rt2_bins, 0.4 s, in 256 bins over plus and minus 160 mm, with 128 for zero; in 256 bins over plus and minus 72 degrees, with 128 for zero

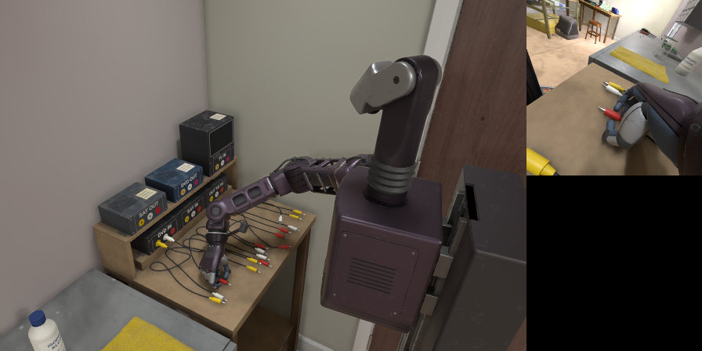R 422 -144 798, -34 4 -94, 10 99 0, 10, tips 15 24 90, 15 56 91, 5 36 62, -9 33 56, -18 32 50. Base. Camera 56 538 1619, 30 -80 -51, -93 -37 3

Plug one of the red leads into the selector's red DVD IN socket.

0 128 128 128 128 128 128 251 128 131 128 128 121 128 128 128 128 128 128 128 128 128 128 128 128 128
